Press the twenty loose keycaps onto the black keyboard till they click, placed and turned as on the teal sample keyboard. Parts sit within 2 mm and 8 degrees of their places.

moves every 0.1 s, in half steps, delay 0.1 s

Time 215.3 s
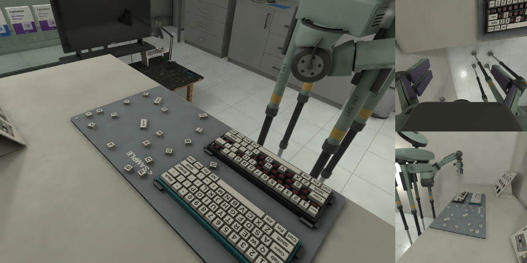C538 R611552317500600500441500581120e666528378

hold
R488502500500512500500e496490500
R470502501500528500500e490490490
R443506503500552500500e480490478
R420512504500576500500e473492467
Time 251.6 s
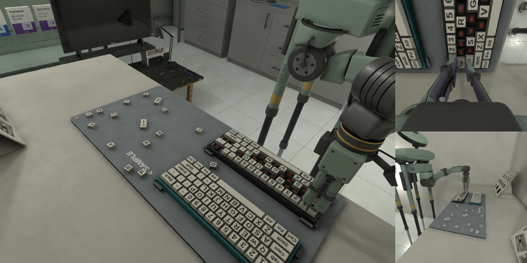C538 R568592320500600500572500569011e651544354

hold
R500498500
R500500500
R500510500
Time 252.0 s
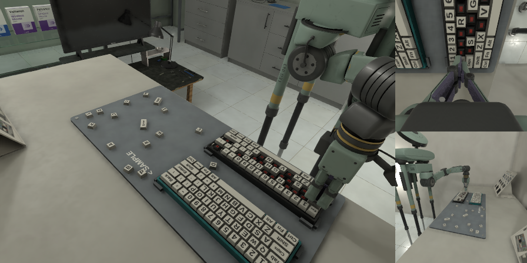C538 R568592320500600500572500569000e651544354

R500520500
R500520500e504504502
R500520500
R500524500
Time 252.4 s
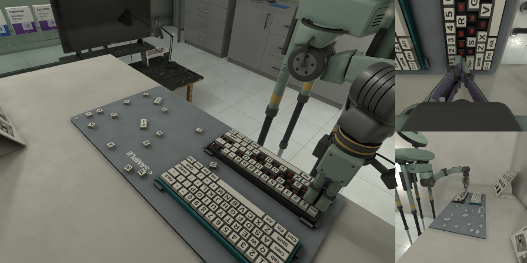C538 R568594320500600499572501569000e651545354

R500528500
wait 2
R500508500
R498488504503500499520
R483480518502508501500
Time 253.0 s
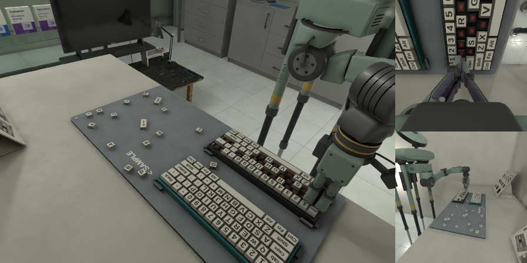C538 R568594320500600500572500569000e651545354

R468480537500520500500e483488489
R447490558498534499500e472488480
R430496573500544500500e456488471
R421500584500550500500e444492465
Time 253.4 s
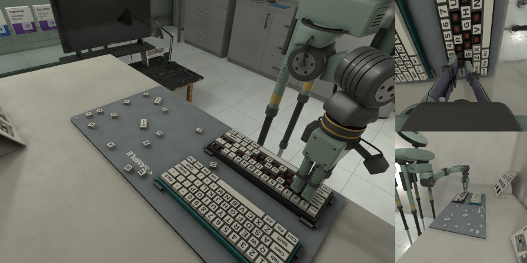C538 R559591330500600500584500554024e645543350

R417500591500552500500e435496460
R415500592502552501500e420494458
R417500589502552501500e413498459
R416502591502554501500e402496462
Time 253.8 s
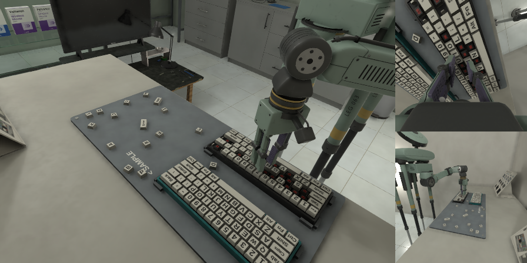C538 R541591350500600500598500518026e628541341

R417504591502554501500e395496467
R416504593502554501500e385496473
R418502587500552500500e381496480
R428502577500544500500e389500489
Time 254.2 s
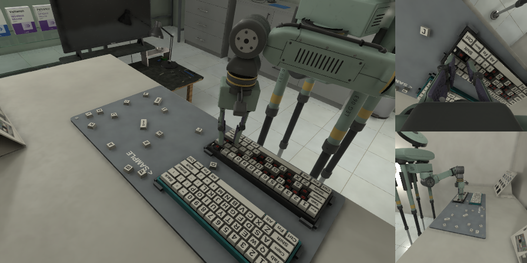C538 R523591369500600500597500478026e603540335

R438504566502538501500e408500497
R455504548502528501500e436498501
R471500532501518503500
R487500516501508503500
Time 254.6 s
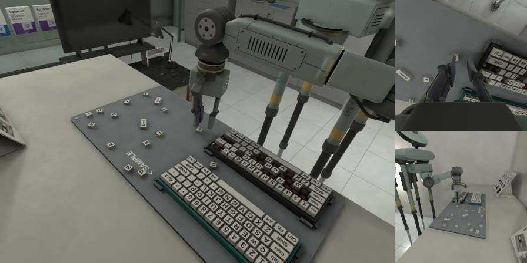C538 R511592383501600500588499452026e587539335

hold
hold
R500500500500500500500
hold
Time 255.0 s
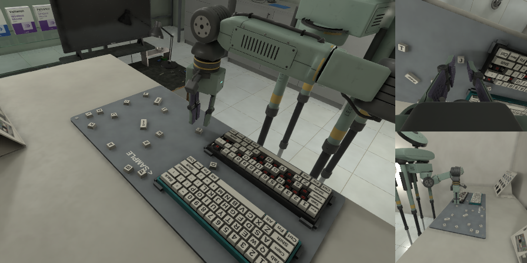C538 R510592384500600500587500451026e586539335

hold
hold
R499516497
R499530497
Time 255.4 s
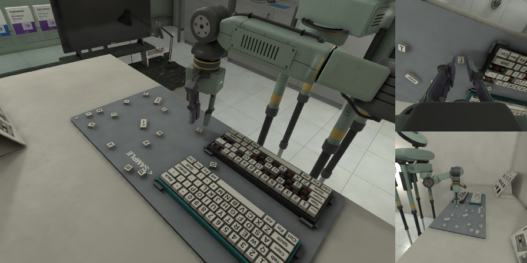C538 R510594383500600500587500451026e586540335

R501532498
R501526498
R500516500
R500508500
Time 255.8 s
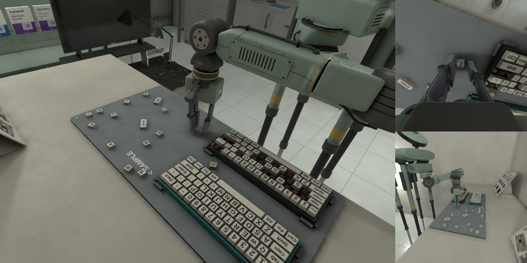C538 R510599383500600500587500451026e586543334

R500504500
hold
hold
R500500500500500500487
hold
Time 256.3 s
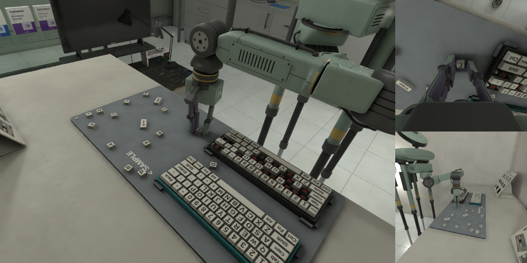C538 R510599383500600500587500451025e586544334

hold
hold
hold
hold
R501478498500496500500
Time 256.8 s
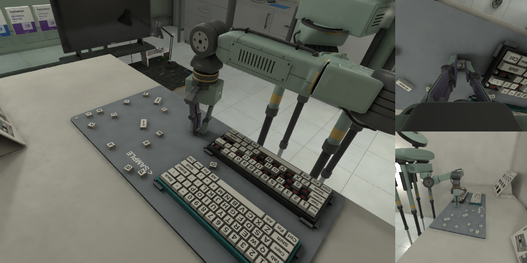C538 R510599383500600500587500451016e586544334

R504458497500490500500e509472505
R512454491500474500500e522466505
R520464481500456500500e534470505
R530476471500434500500e549472507
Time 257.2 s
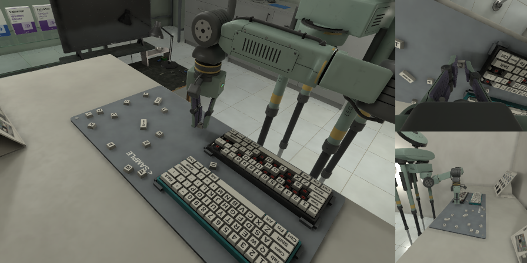C538 R512591382500600500593500464016e591538336

R536490467500422500500e558476507
R540496465500414500500e563476510
R538500464501412498500e564472512
R538502464501414498500e562472516
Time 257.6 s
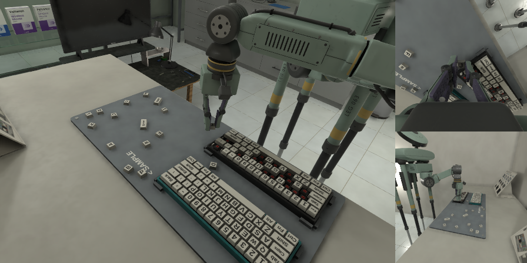C538 R521589373500600500595500531016e604532338

R538500464500414500500e559480517
R540500465500414500500e552508508
R538500464500414500500e552510508
R537502466500414500500e549490518
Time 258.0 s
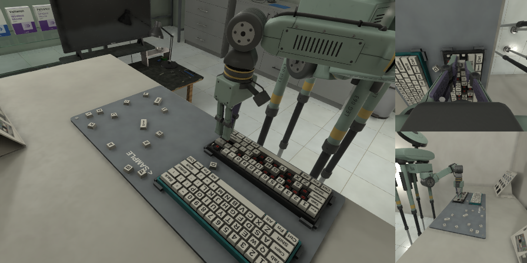C538 R529589366499600500557500582016e617531340

R539502467499414497500e547498514
R538502464501414498500e546512512
R539502462500412500500
R538502464498414499500
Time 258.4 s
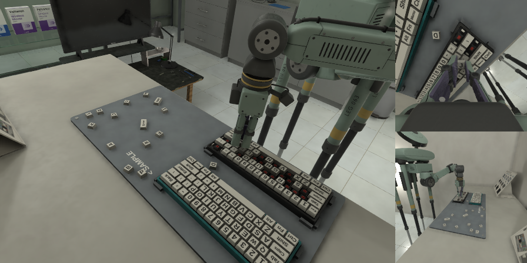C538 R538590358500600500495499600016e627531344

R539502467498416499500e541506516
R534502468500424500500e537516511
R528502474500436500500e531502515
R520502481500452500500e521490516
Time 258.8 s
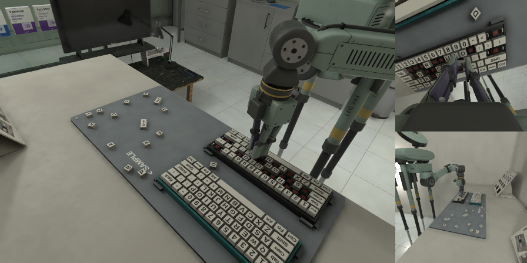C538 R545590351500600500442500582016e636532348

R514502487500468500500
hold
R503500499500496500500
hold
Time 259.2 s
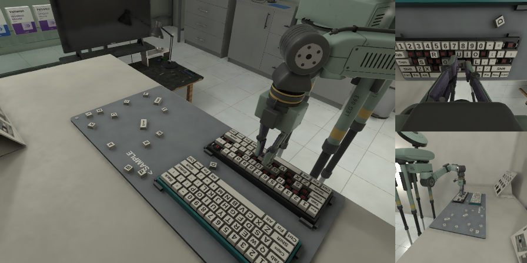C538 R547590349500600500431500572016e638531349

hold
hold
R498506499
R498512499
R498514499
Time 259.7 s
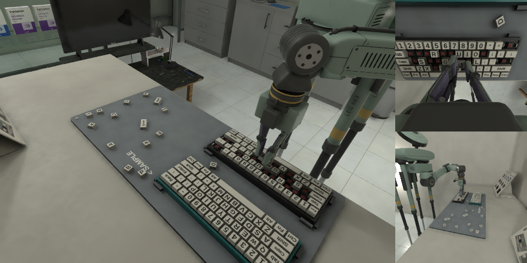C538 R547591349500600500431500572016e637531349

R500510500
R500506500
R501504498500500500505
hold
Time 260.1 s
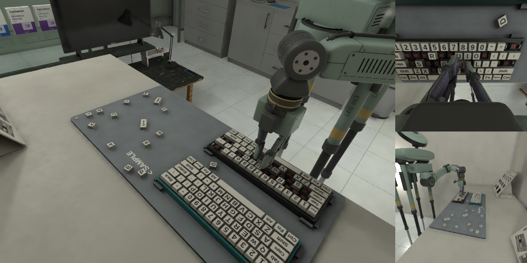C538 R547593349500600500431500572016e637532349

hold
hold
hold
R500494500
R499490502500500500479
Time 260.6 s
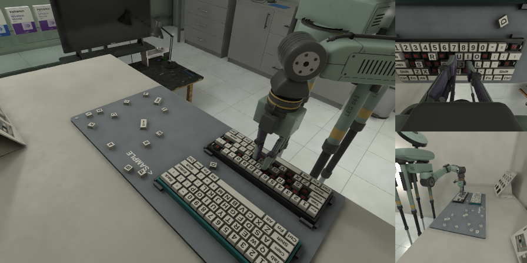C538 R547593349500600500431500572021e637532349

hold
R500498500
hold
hold
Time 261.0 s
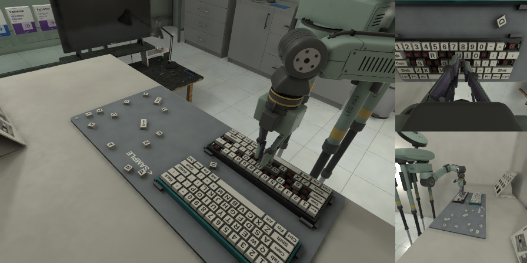C538 R547592349500600500431500572002e637532349

hold
R500502500
R500510500
R500518500
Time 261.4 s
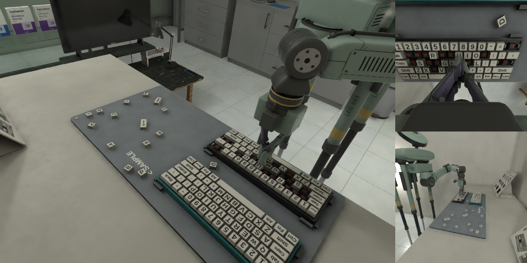C538 R547593349500600500431500572000e638532349

R500520500
R500520500
R500524500
R500528500e500504500
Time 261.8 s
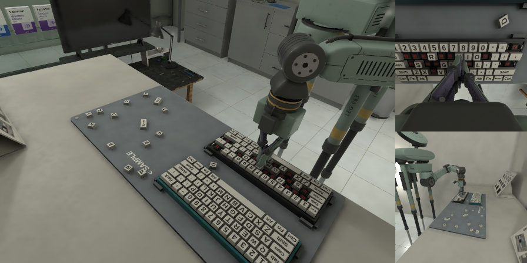C538 R547594349500600500431500572000e637533348

hold
hold
hold
R500508500
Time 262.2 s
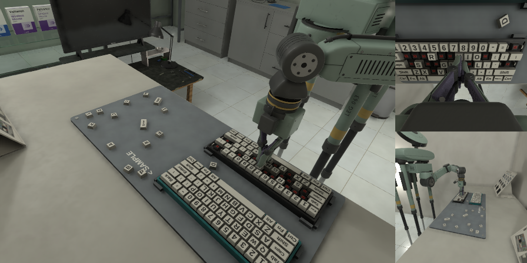C538 R547594349500600500431500572000e637532349

R496488503500500500520
R481480510500498500500
R457480520
R429490529500496500500e426510459
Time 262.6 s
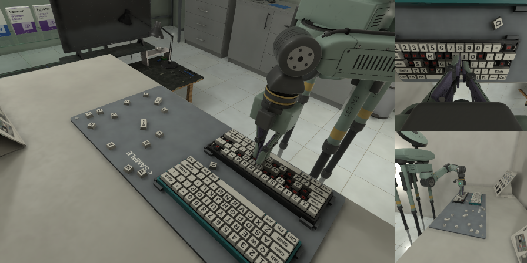C538 R540591352500600500430500571016e632530347

R408498538500494500500e402512455
R397500546500494500500e387494465
R391500549499494502500e380482477
R391502549499494502500e376510477
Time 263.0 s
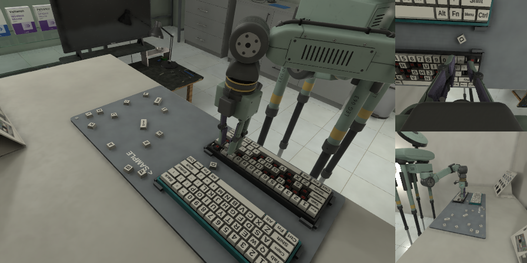C538 R517591362501600500427501568026e608530339

R390502546501494503500e372524484
R390504546502494501500
R392504546499494502500
R402502544499494502500
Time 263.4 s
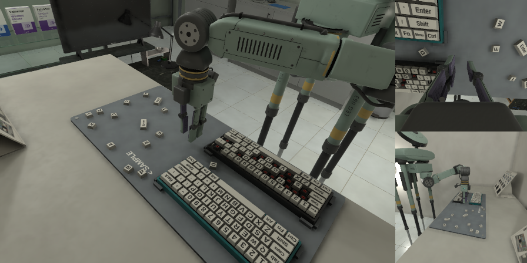C538 R494591373501600500424501565026e580533338

R421502536e418496521
R441504524499496502500
R462502515
R480500507
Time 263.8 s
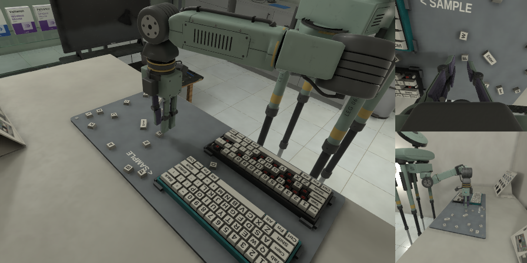C538 R482592378501600500422501563026e565532342

hold
hold
hold
hold
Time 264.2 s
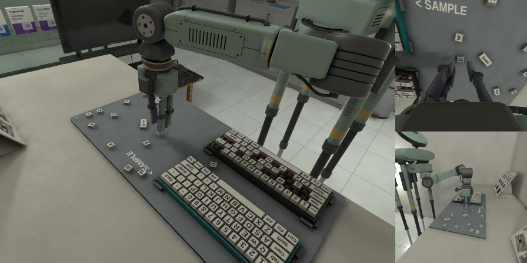C538 R482592378500600500422500563026e565532342

R499516497502502501500
R500532496502504501500
R500532496500504500500
R501524498
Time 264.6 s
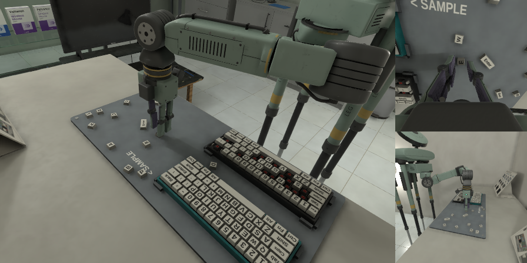C538 R482597377500600500424500565026e565535341

R500516500
R500510500
hold
hold
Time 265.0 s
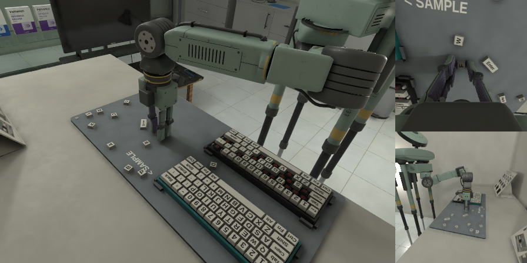C538 R482599377500600500424500565026e565537341

R500500500500500500487
hold
hold
hold
hold
